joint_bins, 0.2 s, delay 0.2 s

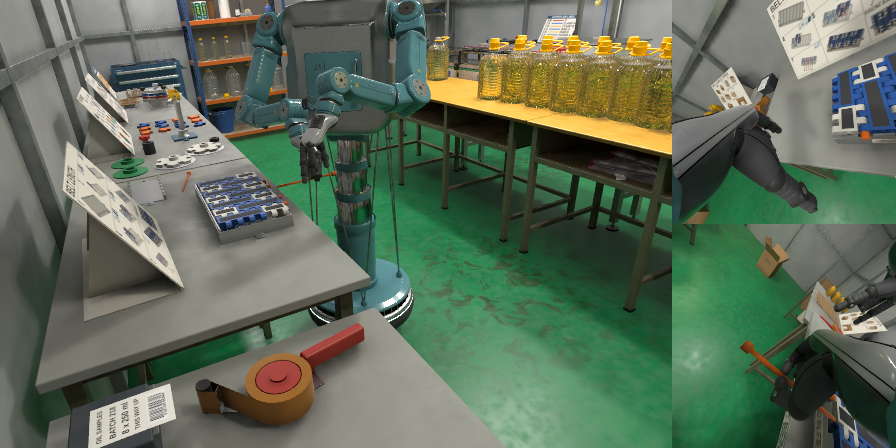R joints 34 12 -58 97 19 -68 19, 428 32 898, 2 -2 -100, 74 67 0, 0, tips 18 36 106, 19 54 107, 6 43 69. L joints 50 13 -38 80 18 -78 29, 603 120 996, 0 0 -100, -100 9 0, 72, tips 16 12 123, 15 -105 124, 7 -43 74. Torso joints 406. Base. Camera 1590 566 1365, -83 -34 -43, -34 94 -8

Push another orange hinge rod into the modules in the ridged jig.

127 128 128 128 128 129 128 0 128 128 128 128 128 128 128 128 128 128 128 128 128 128 128 128 190 128 128 128 128 128 128 128 128 128 128 128 128 128
